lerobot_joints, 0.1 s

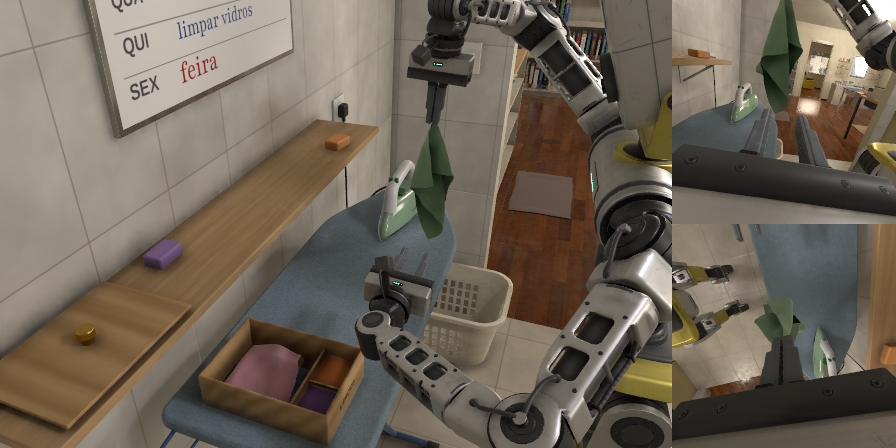R joints 135 25 -99 87 -54 100 -24, 404 -86 1296, 7 0 -100, 100 -6 7, 2. L joints 41 57 -59 102 164 -56 -105, 392 88 1084, -7 -99 8, -100 6 -6, 30. Torso joints 485. Base. Camera 236 941 1653, 30 -81 -50, -94 -33 -2
{"right_j1.pos": 134.6, "right_j2.pos": 24.7, "right_j3.pos": -99.2, "right_j4.pos": 87.1, "right_j5.pos": -53.8, "right_j6.pos": 100.2, "right_j7.pos": -23.7, "right_grip.pos": 2, "left_j1.pos": 40.6, "left_j2.pos": 56.7, "left_j3.pos": -58.9, "left_j4.pos": 101.6, "left_j5.pos": 163.6, "left_j6.pos": -55.6, "left_j7.pos": -105.3, "left_grip.pos": 28, "t1.pos": 485.2, "forward.pos": 0.0, "left.pos": 0.0, "turn_left.pos": 0.0}

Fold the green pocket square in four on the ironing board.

{"right_j1.pos": 134.7, "right_j2.pos": 24.6, "right_j3.pos": -99.3, "right_j4.pos": 87.1, "right_j5.pos": -53.7, "right_j6.pos": 100.2, "right_j7.pos": -23.2, "right_grip.pos": 3, "left_j1.pos": 40.7, "left_j2.pos": 56.6, "left_j3.pos": -58.9, "left_j4.pos": 101.6, "left_j5.pos": 163.6, "left_j6.pos": -55.6, "left_j7.pos": -105.2, "left_grip.pos": 28, "t1.pos": 485.2, "forward.pos": 0.0, "left.pos": 0.0, "turn_left.pos": 0.0}
